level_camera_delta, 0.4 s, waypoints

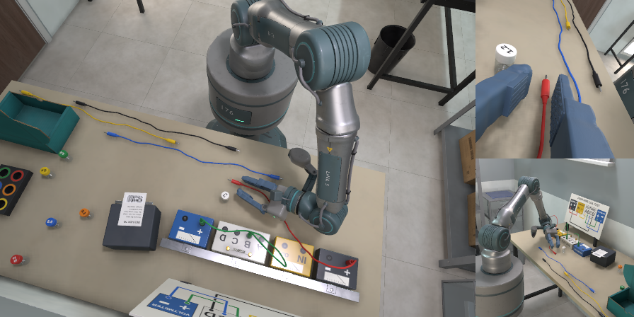R 56 785 288, -79 39 47, 46 -13 88, 26. Base. Camera 830, 4 91 42, 100 -4 0

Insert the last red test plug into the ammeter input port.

R480501521499485500500 B500500500
